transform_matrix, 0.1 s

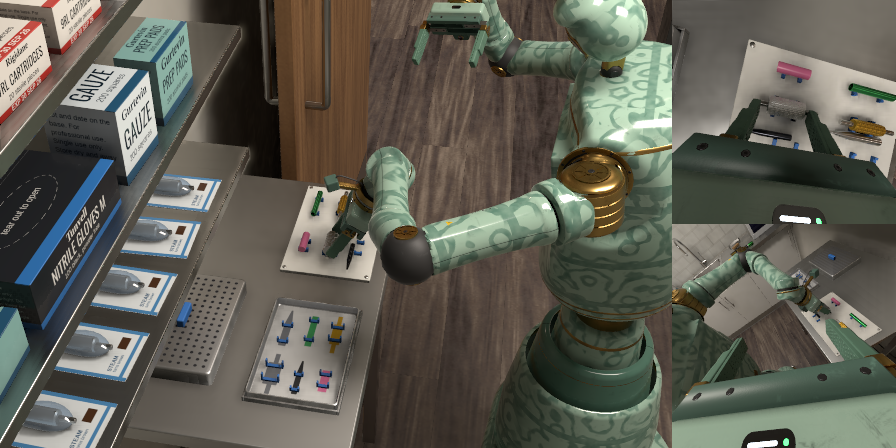R 406 -93 324, 4 88 -48, 96 -16 -21, 110. L 544 169 31, 49 7 -87, 16 -99 1, 64. Camera 116 1461 1189, 24 -73 -63, -95 -32 0
right matrix: 0.262 0.964 0.043 0.406 0.450 -0.161 0.878 -0.093 0.854 -0.211 -0.476 0.324; gripper: 0.110
left matrix: 0.859 0.161 0.486 0.544 0.143 -0.987 0.074 0.169 0.492 0.005 -0.871 0.031; gripper: 0.064

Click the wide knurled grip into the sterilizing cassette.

right matrix: 0.262 0.964 0.043 0.407 0.450 -0.161 0.878 -0.093 0.854 -0.210 -0.476 0.324
left matrix: 0.859 0.161 0.486 0.544 0.142 -0.987 0.075 0.169 0.492 0.005 -0.871 0.029; gripper: 0.024
